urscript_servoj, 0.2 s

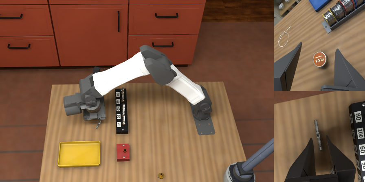R joints 5 42 75 69 119 -82, 486 -384 45, -4 -49 -87, -100 4 2, 30. L joints -35 -63 165 32 56 107, 286 300 111, 82 -11 -57, -49 -64 -59, 75. Camera 461 502 1129, -10 -64 -76, -99 11 4
servoj([0.0886, 0.7326, 1.3060, 1.1974, 2.0819, -1.4265]) # right
rq_move(152) # right
servoj([-0.6103, -1.1069, 2.8795, 0.5515, 0.9819, 1.8685]) # left
rq_move(0) # left

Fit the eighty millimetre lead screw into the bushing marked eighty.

servoj([0.0835, 0.7486, 1.3454, 1.1424, 2.0748, -1.4375]) # right
